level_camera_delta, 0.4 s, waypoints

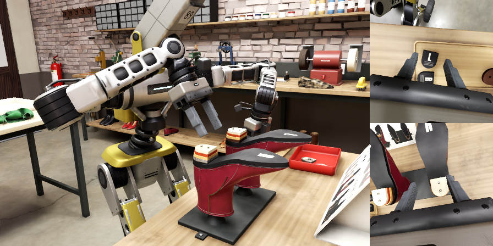R 52 212 720, 43 85 -29, -57 0 -83, 61. L 232 402 1088, -18 97 18, 70 0 72, 54. Base. Camera 462, -1 26 96, 100 4 0

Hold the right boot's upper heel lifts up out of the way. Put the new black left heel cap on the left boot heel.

R491507488501500502500 L498501500500501500500
